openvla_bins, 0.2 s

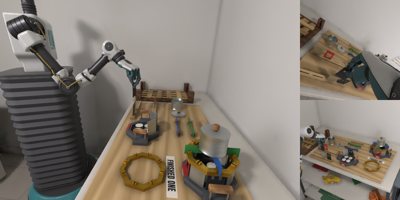R -88 -91 833, 8 94 32, 96 1 -28, 0, tips 15 42 124, 23 54 125, 5 54 125, -10 43 56, -22 42 51. Base. Camera 391, 1 -94 -35

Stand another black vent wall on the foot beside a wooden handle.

128 128 128 128 128 128 0 128 128 128 128 128 128 128 128 128 128 128 128 128 128 128 135 138 114
